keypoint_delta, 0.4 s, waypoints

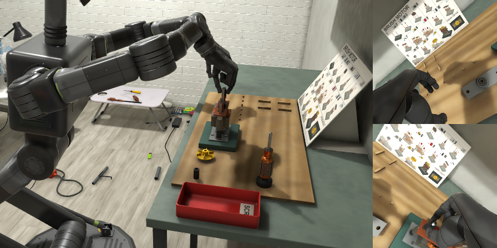R 135 432 1138, 0 100 0, 98 0 -20, 4, tips 16 32 124, 16 59 126, 7 44 66, -10 41 59, -21 40 53. L 138 466 1393, 1 100 0, -98 1 20, 51, tips 15 -14 125, 24 -79 125, 6 -80 125, -10 -40 66, -22 -39 59. Base. Camera 601, 1 44 90, 100 -2 0

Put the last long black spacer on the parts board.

R495433487504499500495499501t500504499i501494498m500500500r500501499l500500500 L499493486t500500500i500500500m500500500r500500500l501500499 B500500500
